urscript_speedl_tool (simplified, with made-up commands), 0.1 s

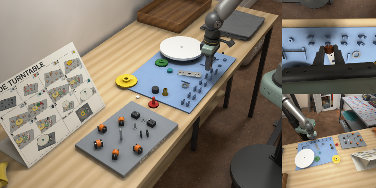R 294 922 1401, 0 100 1, -49 1 -87, 22. Base. Camera 1003, -1 61 79, 100 1 0

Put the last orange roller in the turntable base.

speedl(in_tool([-0.048, 0.241, -0.002, -0.02, 0.02, -0.35]), a=5)
rq_move(255)
set_base([0.000, 0.000, 0.00])
